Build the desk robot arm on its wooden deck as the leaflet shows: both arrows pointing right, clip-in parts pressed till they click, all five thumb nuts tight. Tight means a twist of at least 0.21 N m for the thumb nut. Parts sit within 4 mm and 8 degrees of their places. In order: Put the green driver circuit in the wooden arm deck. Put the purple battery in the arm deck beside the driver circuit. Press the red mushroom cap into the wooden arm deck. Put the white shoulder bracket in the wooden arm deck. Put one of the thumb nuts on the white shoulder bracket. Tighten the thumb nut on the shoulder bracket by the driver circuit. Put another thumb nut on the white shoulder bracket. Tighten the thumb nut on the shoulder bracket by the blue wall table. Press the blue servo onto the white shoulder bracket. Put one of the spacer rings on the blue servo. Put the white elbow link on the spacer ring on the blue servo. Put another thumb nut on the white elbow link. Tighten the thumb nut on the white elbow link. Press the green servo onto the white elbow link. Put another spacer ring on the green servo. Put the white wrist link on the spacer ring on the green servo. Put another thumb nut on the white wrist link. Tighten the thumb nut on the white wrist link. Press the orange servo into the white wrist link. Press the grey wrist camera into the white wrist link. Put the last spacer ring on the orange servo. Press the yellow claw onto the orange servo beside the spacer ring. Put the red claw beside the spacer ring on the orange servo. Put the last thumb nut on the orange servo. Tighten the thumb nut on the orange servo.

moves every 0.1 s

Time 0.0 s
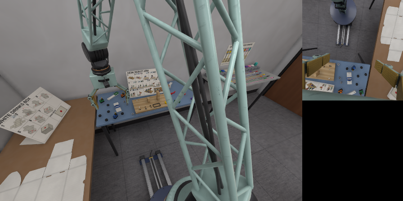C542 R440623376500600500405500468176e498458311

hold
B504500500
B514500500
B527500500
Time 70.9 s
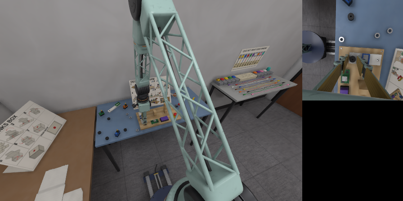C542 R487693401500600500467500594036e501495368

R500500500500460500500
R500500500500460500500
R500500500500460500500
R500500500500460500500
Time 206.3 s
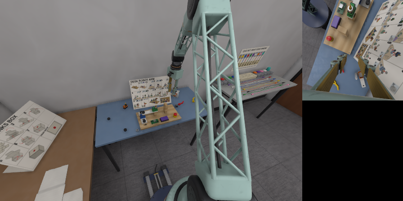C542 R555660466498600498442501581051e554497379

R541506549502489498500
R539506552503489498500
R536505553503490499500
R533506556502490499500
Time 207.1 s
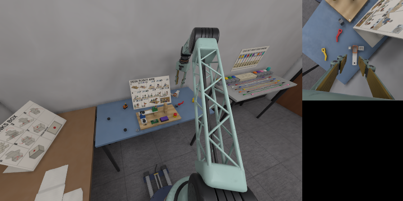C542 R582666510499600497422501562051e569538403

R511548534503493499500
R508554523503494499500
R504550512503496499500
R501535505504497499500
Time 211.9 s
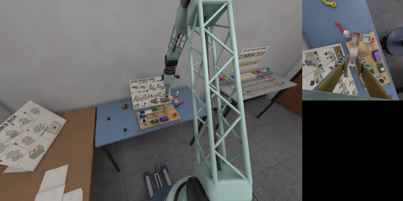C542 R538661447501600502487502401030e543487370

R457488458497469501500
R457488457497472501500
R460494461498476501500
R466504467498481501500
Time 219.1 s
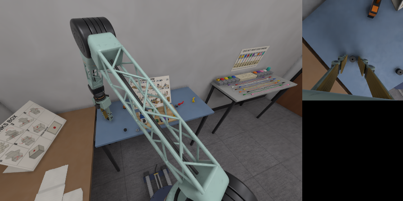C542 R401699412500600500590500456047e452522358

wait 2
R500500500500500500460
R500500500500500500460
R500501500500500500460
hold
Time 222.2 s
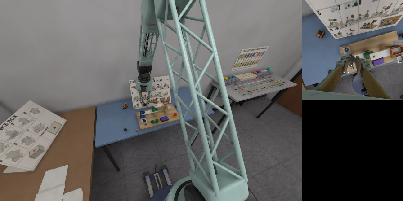C542 R492661422498600500600502491026e515480357

R555486507500495498500
R546496505
R534506504499498498500
R518510503
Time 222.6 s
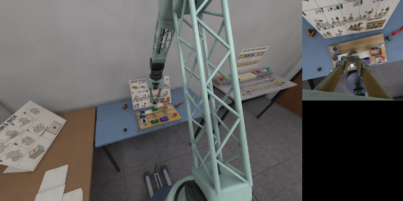C542 R512659424498600500600502496026e528478358

R506508501
R500504500
R499502500
hold
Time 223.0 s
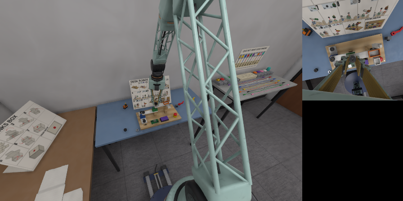C542 R513661424500600500600500497026e527479359

R500501500
hold
hold
hold
R500501500
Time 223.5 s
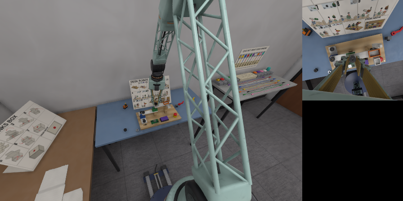C542 R513661424500600500600500496026e527479359

R500503500501500500500
R500505500
R500505500
R500505501
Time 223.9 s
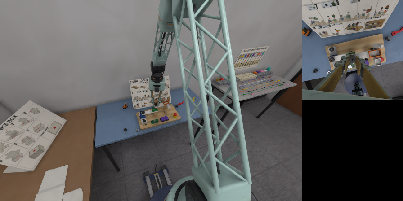C542 R513663424500600500600500496026e527480360

R500505501
R500505500
R500504500
R500503500
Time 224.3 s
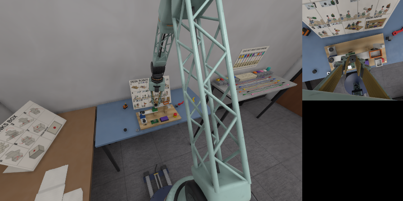C542 R513664424499600500600501496026e527481361

hold
hold
R500503500500517499500
R500502500500534500500
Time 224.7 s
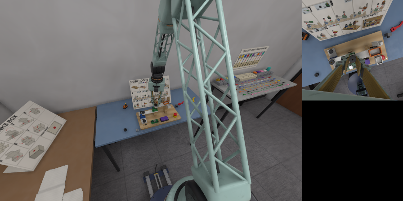C542 R513664424500600500598500480026e527481361

R500502500500541500500
R500502500500542500500
R500502500500543499500
R500502500500542500500
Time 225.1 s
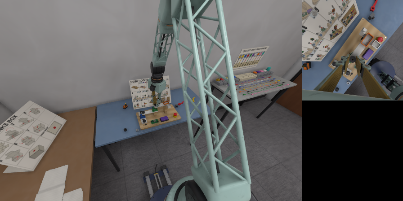C542 R513664424500600501568500427026e527481361

R500502500500542500500
R500502500500542500500
R500502500500542500500
R500502501500542500500
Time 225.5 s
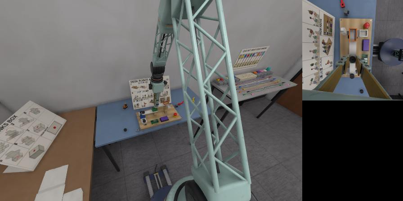C542 R513665424500600501513501401026e527481361

R500502501500542500500
R500502501500542500500
R500502500500543501500
R500502501500543501500
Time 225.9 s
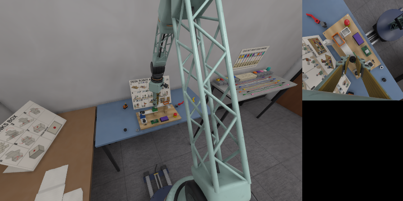C542 R513665424500600500452500412026e527481361

R500502501500542500500
R500502501500542500500
R500502501500542500500
R500502501500542501500
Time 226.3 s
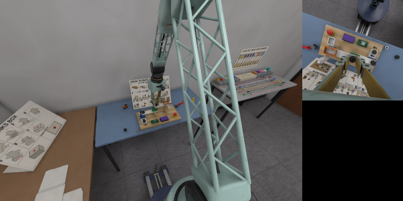C542 R513665424500600500410500457026e527481361

R500502501500542500500
R500502501501542500500
R500502501500543500500
R500502501500542501500
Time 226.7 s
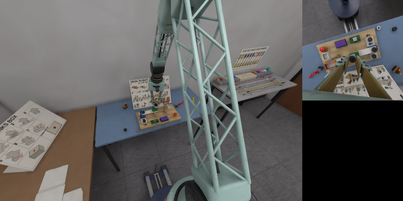C542 R513665424500600500402500518026e526481361

R500502501501542501500
R500502501501542500500
R500502501500542500500
R500502501500542501500
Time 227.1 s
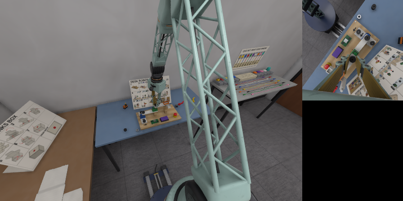C542 R513665424500600500430501572026e526481361

R500502501501542501500
R500502501501542500500
R500502501501542500500
R500502501501542500500
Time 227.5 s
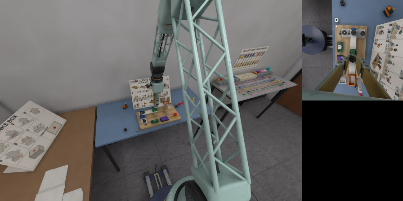C542 R513665424500600500485500599026e526481361

R500502501501543500500
R500502501501542500500
R501502500501542500500
R500502500501542500500
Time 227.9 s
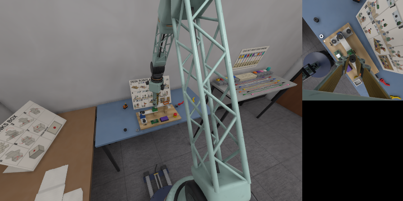C542 R513665424500600500546500589026e527481361

R500502500501542500500
R500502500501542500500
R500502500501543500500
R500502500500533500510
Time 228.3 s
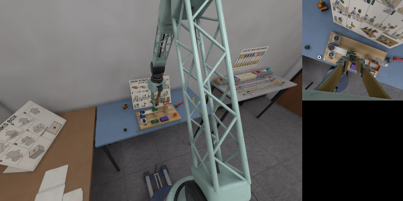C542 R513665424500600500589500546026e527481361

R500502500500516500500
hold
R500502500
hold
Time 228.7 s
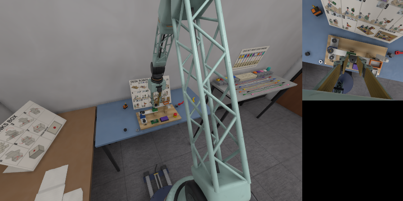C542 R513665424500600500592500539037e527481362

hold
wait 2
R500499500500484500500
R500499500500467500500
R500499500500460500500
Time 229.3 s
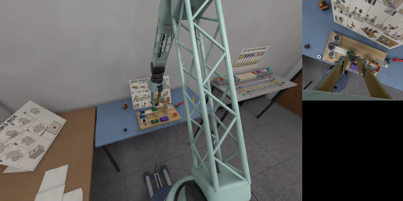C542 R513665424500600500580500560037e527481361

R500499500500459500500
R500498500500459500500
R500499500500460500500
R500500500500460500500
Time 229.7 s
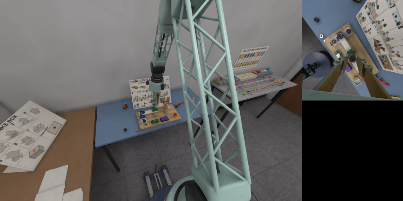C542 R513664424500600500532500595037e527481361

R500500500500460500500
R500500500500460500500
R500500500500460500500
R500500500500460500500
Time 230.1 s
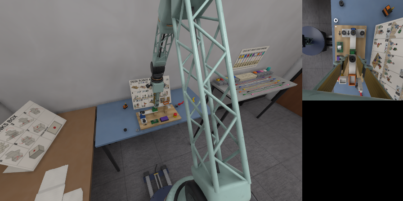C542 R513665424500600500472500596037e527481361

R500500500500460500500
R500500500500460500500
R500500500500460500500
R500500500500460500500
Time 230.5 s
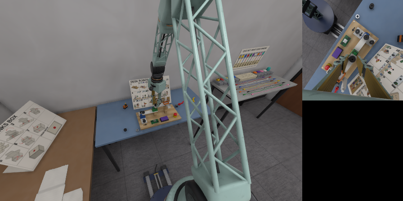C542 R513664424500600500423500563037e527481361

R500500500500460500500
R500500500500460500500
R500500500500460500500
R500500500500460500500
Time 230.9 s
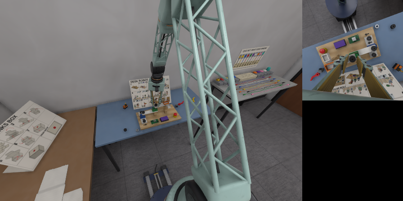C542 R513664424500600500400500508037e527481361

R500500501500460500500
R500500500500460500500
R501500500500460500500
R500500500500460500500
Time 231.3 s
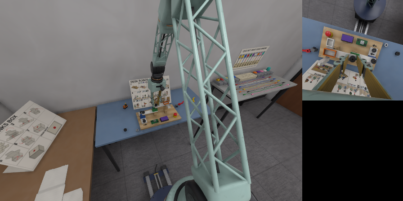C542 R513664424500600500413500450037e527481361

R500500500500460500500
R500500500500460500500
R500500500501460500500
R500500500501460500500
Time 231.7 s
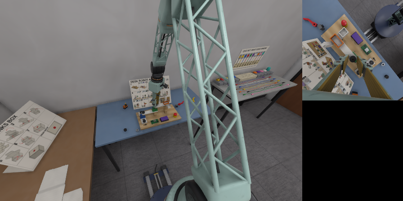C542 R513664424500600500457500410037e527481361

R500500500500460500500
R500500500500460499500
R500500500500460500500
R500500500500460500500
